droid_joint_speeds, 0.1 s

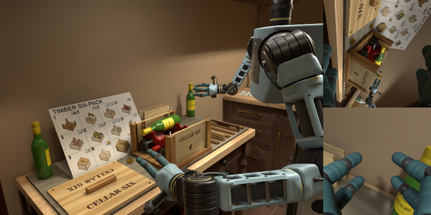R joints 45 102 -109 93 -94 -60 -91, 387 -600 222, 99 -7 -7, -6 -99 15, 37, tips 19 -27 130, 19 27 131, -19 27 131, -19 -27 131. L joints -23 19 35 104 -81 79 -60, 390 331 172, 61 -73 -32, 49 3 87, 112, tips 19 66 131, 19 -66 131, -19 -66 131, -19 66 131. Torso joints 862. Base. Camera 222 889 533, 25 -93 -27, -97 -25 -3

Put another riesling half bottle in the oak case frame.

[-0.20, -0.64, -0.22, -0.80, 0.82, -0.77, 0.51, 0.66, 0.000, 0.000, 0.000, 0.000, 0.000, 0.000, 0.000, 0.000, 0.000, 0.000, 0.000, 0.000, 0.00, 0.00, 0.00, 0.00, 0.00, 0.00, 0.00, 0.00, 0.000, 0.000, 0.000, 0.000, 0.000, 0.000, 0.000, 0.000, 0.000, 0.000, 0.000, 0.000, 0.000, 0.000, 0.000, 0.00]
